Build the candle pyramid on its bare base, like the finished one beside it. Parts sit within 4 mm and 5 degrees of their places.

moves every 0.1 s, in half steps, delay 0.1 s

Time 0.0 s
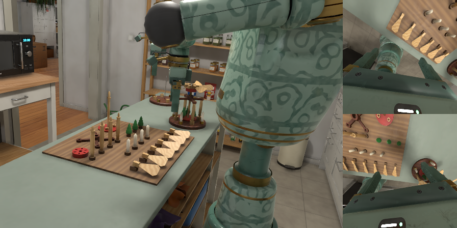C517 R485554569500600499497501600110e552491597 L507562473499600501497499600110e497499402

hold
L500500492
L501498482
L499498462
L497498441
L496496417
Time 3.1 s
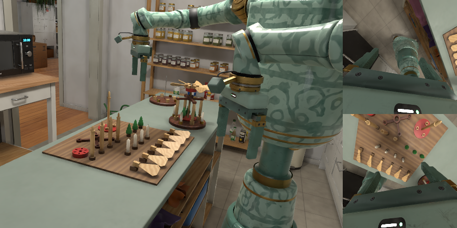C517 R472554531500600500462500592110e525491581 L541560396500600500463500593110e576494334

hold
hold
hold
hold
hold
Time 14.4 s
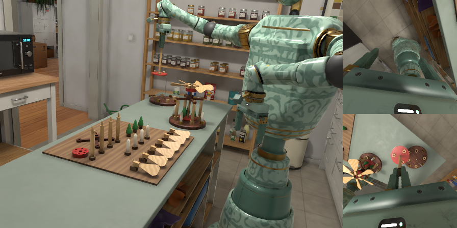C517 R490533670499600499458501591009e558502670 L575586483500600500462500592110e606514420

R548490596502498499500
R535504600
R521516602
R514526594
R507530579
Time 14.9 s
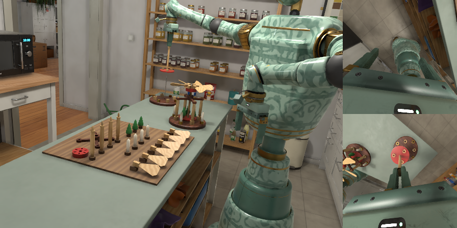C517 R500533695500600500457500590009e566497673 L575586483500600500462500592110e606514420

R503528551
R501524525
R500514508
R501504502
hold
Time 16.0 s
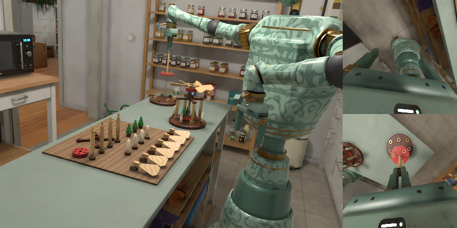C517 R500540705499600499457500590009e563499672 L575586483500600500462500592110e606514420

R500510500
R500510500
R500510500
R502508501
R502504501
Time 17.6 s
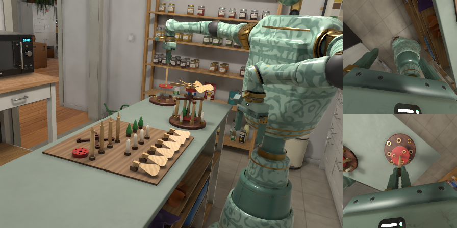C517 R499561705499600499457501590009e565500673 L575586483500600500462500592110e606514420

R500562500
R500554500
R500544500
R500530500
R501520498
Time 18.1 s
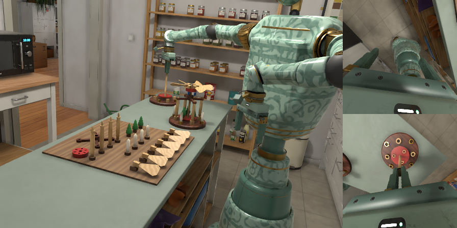C517 R499577705500600499457501590009e562504672 L575586483500600500462500592110e606514420

hold
hold
R500498500
hold
R500498500500500500509
hold
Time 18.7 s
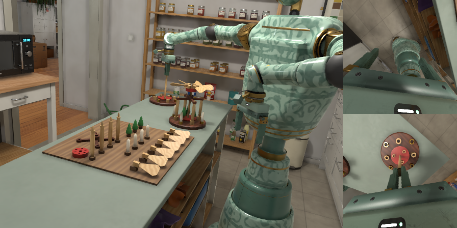C517 R499579705500600499457501590009e561505671 L575586483500600500462500592110e606514420

hold
hold
R502498501
R502488501
R500474500
R499456496
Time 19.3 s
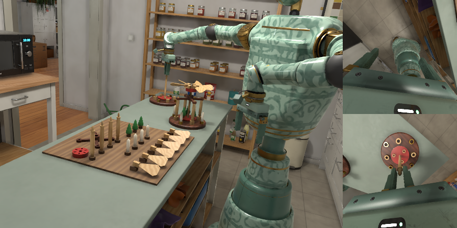C517 R499578705499600499457501590018e561504672 L575586483500600500462500592110e606514420

R497446491500502500500
R488454471499506502500
R476470449499510504500
R462492424498516506500
R456508410498520506500
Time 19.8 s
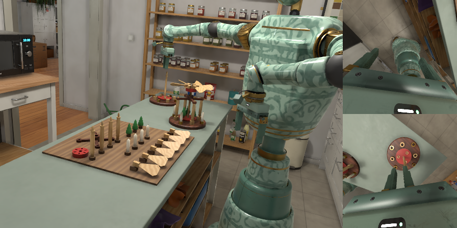C517 R496568697498600499462500593018e564501673 L575586483500600500462500592110e606514420

R453520400496520507500
R453524398496520507500
R458526398498520508500
R462526397498522508504
R465524395497522510500
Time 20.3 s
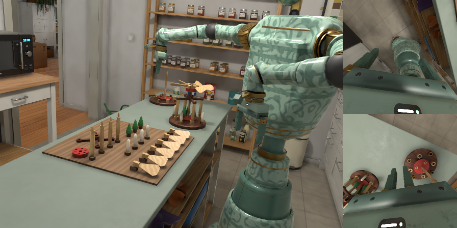C517 R484573671491600498480500598018e561504671 L575586483500600500462500592110e606514420

R469522395497522510500
R474520392500522508503
R476516391500522508506
R481516390500520508500
R483516390500520508503e462524472
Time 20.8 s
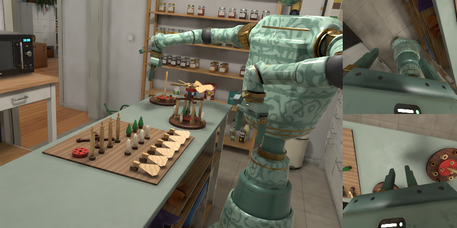C517 R477578643484599500500500600028e554510667 L575586483500600500462500592110e606514420

R487516392500522508500
R487514392500522508503
R488518392500522508500
R487518392502522509500
R488520392502522509500
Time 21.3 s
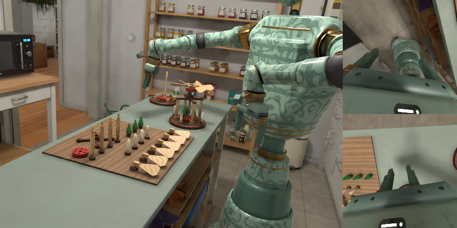C517 R473583615477597504519500598034e543518658 L575586483500600500462500592110e606514420

R491522391502522509504
R490526393502522507500
R492528393502522507500
R492530395502522509500
R494532396502522509500
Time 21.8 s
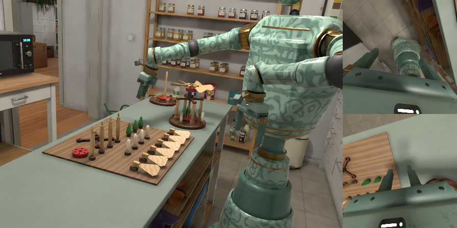C517 R470590587473596512538500593038e531528640 L575586483500600500462500592110e606514420

R494536396502522507500
R495538398504522507500
R495538411504520507500
R498538424502516507500
R498532449501510504500
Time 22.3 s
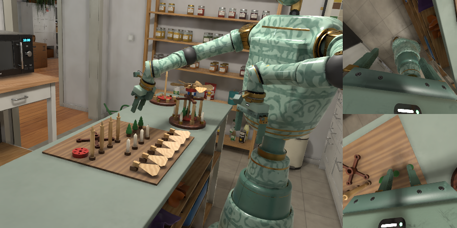C517 R469599562470593520555500583038e524536613 L575586483500600500462500592110e606514420

R500524473501506502500
R498514491
hold
hold
hold
hold
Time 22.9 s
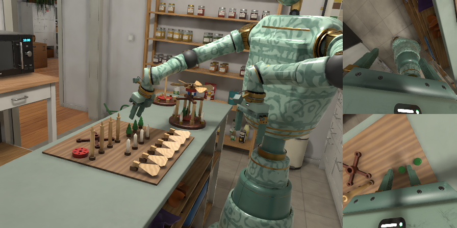C517 R468604556470593522558500581038e525539603 L575586483500600500462500592110e606514420

R502508501
R504518501
R504532499498498499500
R505540497
R502544499
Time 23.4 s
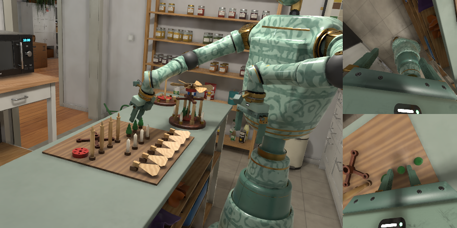C517 R469609556470593521558500582038e525540603 L575586483500600500462500592110e606514420

R502540501e503510489
R502534501e503506490
R500524500
R500514500
R501506502
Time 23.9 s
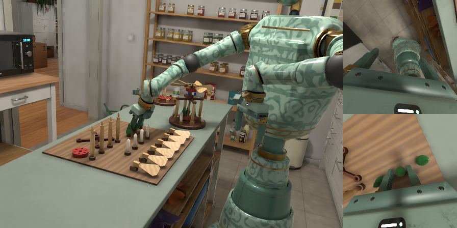C517 R469618556470593521558500582038e527543600 L575586483500600500462500592110e606514420

hold
hold
hold
R500498500500500500484
hold
hold
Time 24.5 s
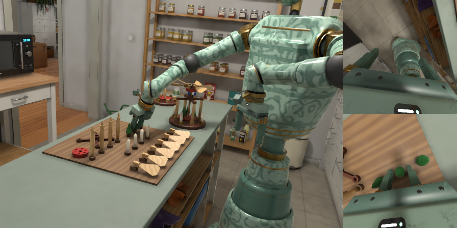C517 R469618556470593521558500582026e527543600 L575586483500600500462500592110e606514420

hold
R500494500
R500482500
R501466502
R502454507500502500500
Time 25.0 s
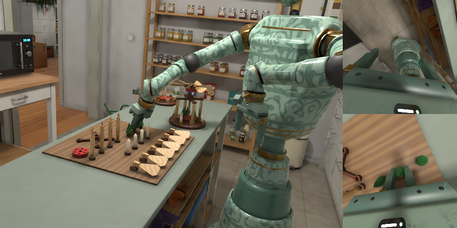C517 R469616556470593521557500582024e527543600 L575586483500600500462500592110e606514420

R503442524500504500500
R504432549500508500500
R507434575500512500500
R507442594500516500500
R509452603500518500500
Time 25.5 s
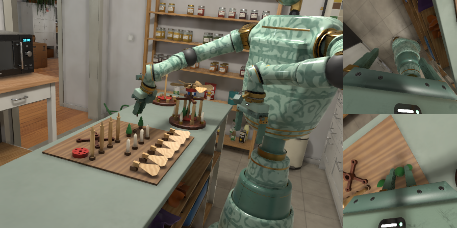C517 R470600567470593523563501578024e525537613 L575586483500600500462500592110e606514420

R510462607501518498500
R511470610501518498500
R512476612501520498500
R514482613500522500500
R516490613500524500500
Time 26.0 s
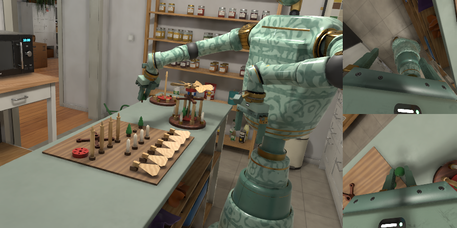C517 R472592595475593527575501567024e530531635 L575586483500600500462500592110e606514420

R518496614502524501500
R519498612502524499500
R519504612501524498500
R519508610500524500500
R523510611500522500500
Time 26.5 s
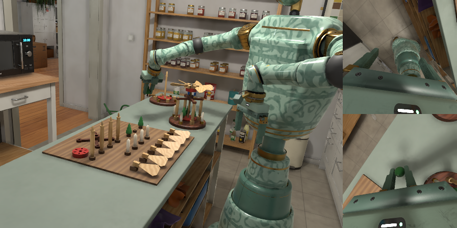C517 R477592625481593532587501549024e539524652 L575586483500600500462500592110e606514420

R524510609500520500500
R525510610500518500500
R528512609500516500500
R530514607500514500500
R533516606502512501500
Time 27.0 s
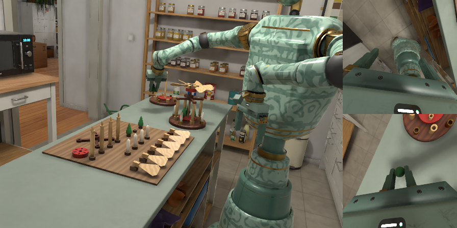C517 R483595653487593534594501534024e550517664 L575586483500600500462500592110e606514420

R535518605502510501500
R538518603500506500500
R540520602500504500500
R541520600500504500500
R540524596
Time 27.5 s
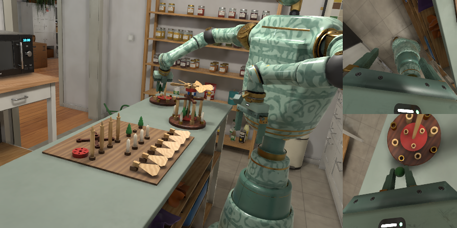C517 R493601680489593536596501527024e558510670 L575586483500600500462500592110e606514420

R534526588500502500500
R525526568
R516522543500502500500
R509516519
hold
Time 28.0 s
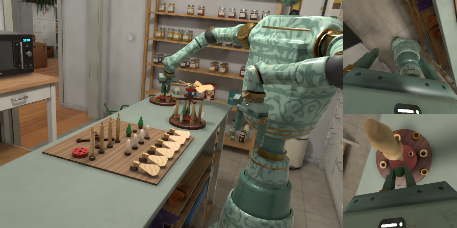C517 R500607698490593536597501525024e561509671 L575586483500600500462500592110e606514420

hold
hold
hold
hold
R501500498
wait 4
R504502501
R504506501501500498500
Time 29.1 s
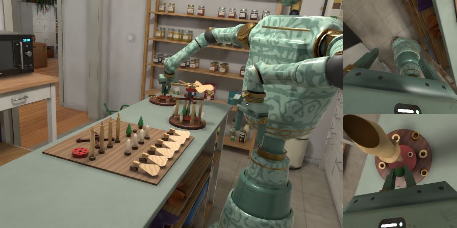C517 R500608698490593536597501525024e560509671 L575586483500600500462500592110e606514420

R504508501
R502510501
R502510501
R502510501
R500510500
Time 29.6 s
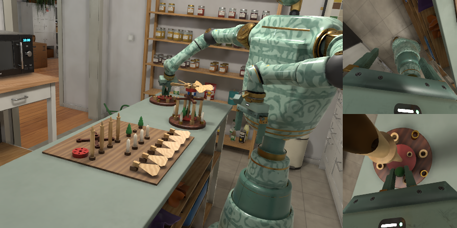C517 R500610698491593536597500525024e560511670 L575586483500600500462500592110e606514420

R500510500
R500508500
R500506500
hold
hold
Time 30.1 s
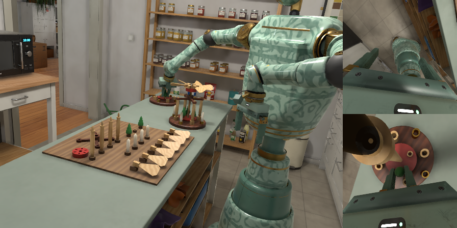C517 R500613698491593536597500525024e559513670 L575586483500600500462500592110e606514420

hold
R502498501
R502498501500500500508
hold
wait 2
R500498500
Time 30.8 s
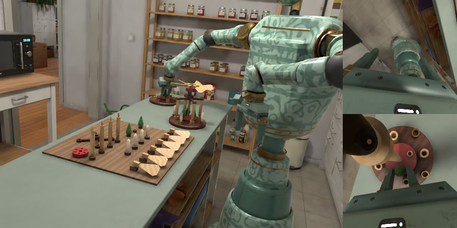C517 R501613698491593536597500525032e559513670 L575586483500600500462500592110e606514420

R500488500
R500474500
R502458499
R502448499498498499500
R506440502496488499500
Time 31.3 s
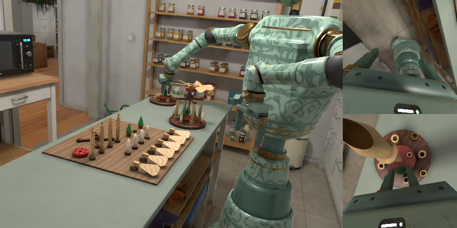C517 R501606698491593536597500525032e560509671 L575586483500600500462500592110e606514420

R510438503494478498500
R513436504494470498500e542448515
R518436503492466498500e546452514
R519438506493464496500
R519442508493462494500
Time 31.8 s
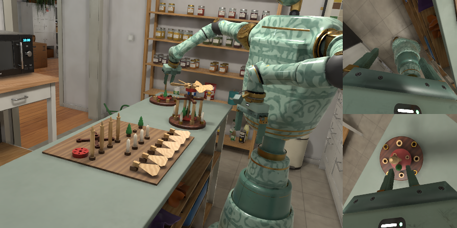C517 R503590699484595528588500547032e569496674 L575586483500600500462500592110e606515420

R519446508493462494500
R522452511493464494497
R525458514493464494500
R526464516493464494500
R527470521493462494500
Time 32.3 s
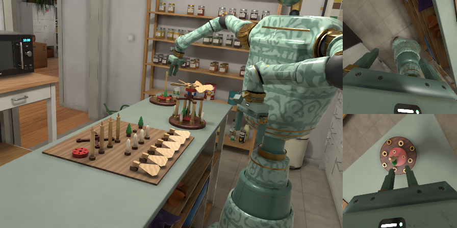C517 R509577702481597518568500574029e579488676 L575586483500600500462500592110e606515420

R527476523493462494496
R521482519496462493500
R511484514496464493500
R502488509497464491500
R494490507498462491500
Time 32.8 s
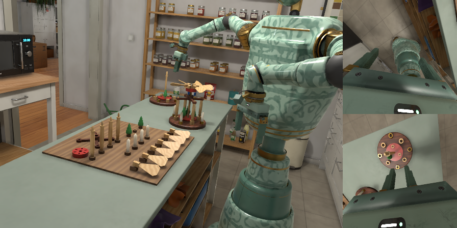C517 R514572706483598507540500592025e585488677 L575586483500600500462500592110e606515420

R489490503498462491500
R485490500498464493500
R482492499498464493500
R480494496500464492500
R476494495500464492500
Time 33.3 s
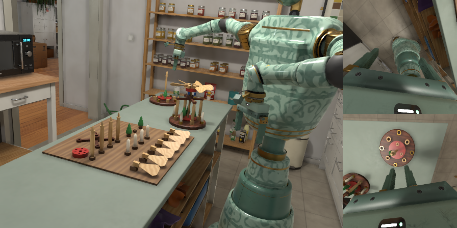C517 R510570707489599500507501600025e580493677 L575586483500600500462500592110e606515420

R476492495500464492500
R474494496502464492500
R474496496502464492500
R475502494502464492500
R476506495502466492500
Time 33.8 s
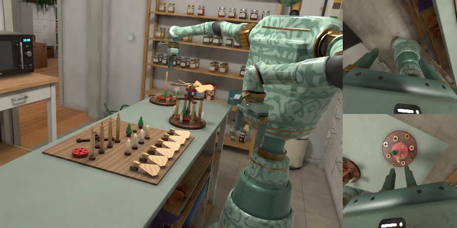C517 R503568705496600499474500597025e571498675 L575586483500600500462500592110e606515420

R482510497504474495500
R490512499503484497500
R496508501
R500502500500498500500
R500500500
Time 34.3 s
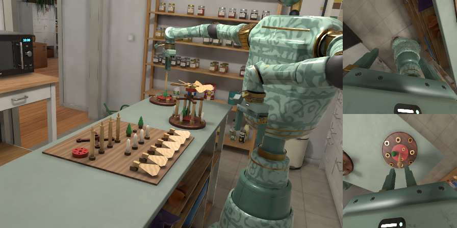C517 R500571705500600500458500591025e564503673 L575586483500600500462500592110e606515420

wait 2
R500506500
R500514500
R498526499
R498532499
R500530500
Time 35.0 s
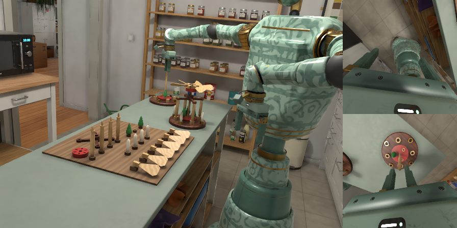C517 R500574705500600500458500591025e563504672 L575586483500600500462500592110e606515420

R500520500
R502512501
hold
hold
hold
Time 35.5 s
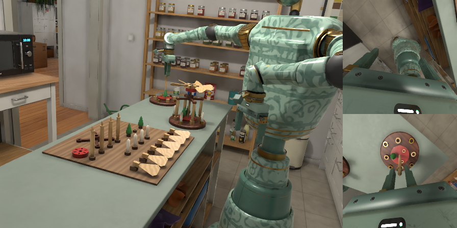C517 R500579705500600500458500591025e562505672 L575586483500600500462500592110e606515420

R500500500500500500482
hold
hold
R500498500
R500498500500510500500
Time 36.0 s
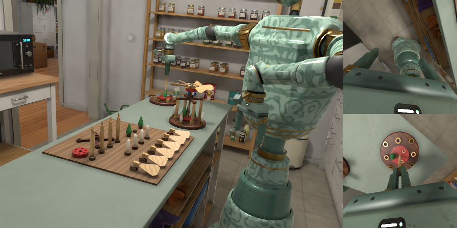C517 R500579705500600500458500591009e561505672 L575586483500600500462500592110e606515420

R500498500500524500500
R501498498500542500500
R501500498500556500500
R500500500500568500500
R500500500500578500500
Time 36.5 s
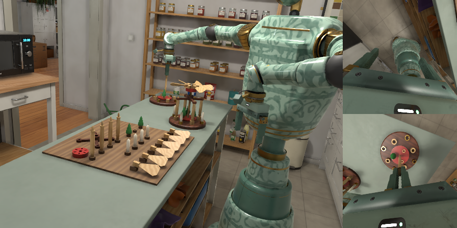C517 R500579705500600500491500600009e561505672 L575586483500600500462500592110e606515420

R500498500500588500500
R500498500501594502500
R501498498501598502500
R501498498500598500500
R500500500498596499500
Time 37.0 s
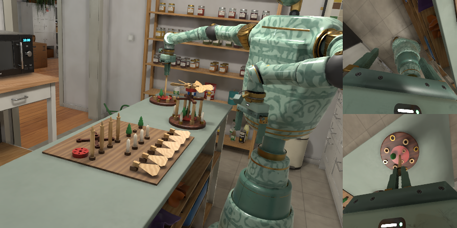C517 R500579705500600501566500575009e562505672 L575586483500600500462500592110e606515420

R500500500499592502500
R501500498499584502500
R501498498500576500500
R500498500500564500500
R498498499500550500500
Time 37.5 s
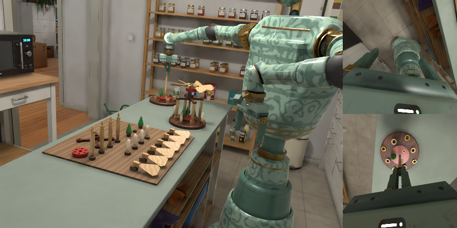C517 R500579705501600500600499509009e561505671 L575586483500600500462500592110e606515420

R501498498499534502500
R501498498499516502500
hold
R498500499500500500500
hold
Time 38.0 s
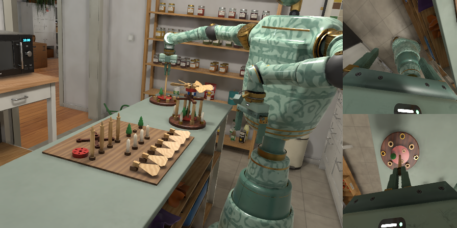C517 R500579705500600500599500488009e562505672 L575586483500600500462500592110e606515420

hold
R499498498500500500509
hold
hold
hold
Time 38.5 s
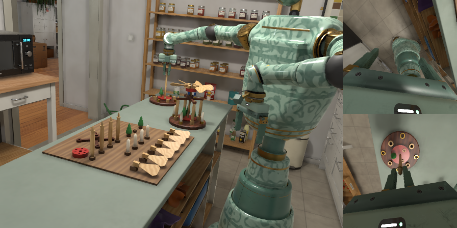C517 R499579704500600500599500488018e561505671 L575586483500600500462500592110e606515420

R503492503
R501480502
R500468500
R501460496
R500464485502496501500
